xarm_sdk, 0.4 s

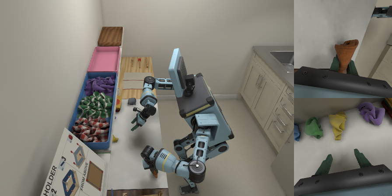R 553 58 137, 63 0 -78, -1 -100 -1, 68. L 403 409 54, -25 0 -97, -97 0 25, 19. Base. Camera 518 1239 1348, -5 -78 -62, -100 5 2
right.set_servo_cartesian([552.5, 58.2, 136.9, -179.5, -38.7, -0.8])
right.set_gripper_position(529)
left.set_servo_cartesian([403.2, 409.2, 54.5, 165.6, -0.1, -89.8])
left.set_gripper_position(150)
base.move(0.0, 0.0, 0.0)

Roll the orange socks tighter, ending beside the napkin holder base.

right.set_servo_cartesian([552.6, 58.4, 136.9, -179.5, -38.7, -0.9])
left.set_servo_cartesian([417.3, 409.5, 44.8, 163.1, -0.4, -90.1])
left.set_gripper_position(143)
base.move(-0.1, 0.1, 0.0)
